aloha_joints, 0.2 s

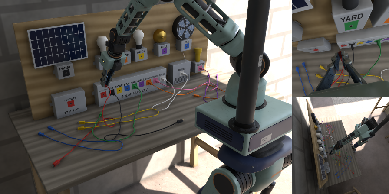R joints -54 42 -36 101 40 18 -10, 622 242 155, 51 6 -86, 9 -100 -1, 11. Torso joints 405. Base. Camera -566 803 684, 75 -50 -43, -56 -83 -3
[-0.935, 0.732, -0.634, 1.762, 0.691, 0.306, -0.167, 0.08, 0.405, 0.000, 0.000, 0.000]

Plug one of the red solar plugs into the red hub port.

[-0.978, 0.798, -0.729, 1.717, 0.720, 0.349, -0.077, 0.00, 0.405, 0.000, 0.000, 0.000]
